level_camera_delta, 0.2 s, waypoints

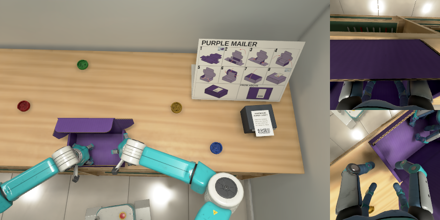R -149 926 167, -26 94 22, -16 -27 95, 62, tips 0 -38 123, 38 0 123, 0 37 123, -37 0 123. L -339 1007 160, -1 97 24, -71 16 -69, 41, tips 0 26 122, 26 0 122, 0 -28 123, -28 0 123. Base. Camera 1845, 1 94 34, 100 -1 0

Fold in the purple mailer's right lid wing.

R540510530494518514510t500496500i505500500m500505500r495500500 L500508500500498498503t500503502i504500502m500500500 B500500500
